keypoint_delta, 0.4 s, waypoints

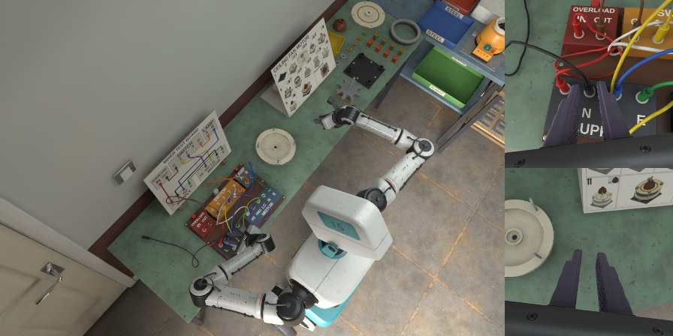R 382 1633 933, -29 87 41, 81 0 58, 20. L -21 1759 406, -56 79 26, 42 0 91, 23. Base. Camera 1825, 4 92 39, 100 -5 0

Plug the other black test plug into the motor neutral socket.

L503443499535525485529523478 B500500500
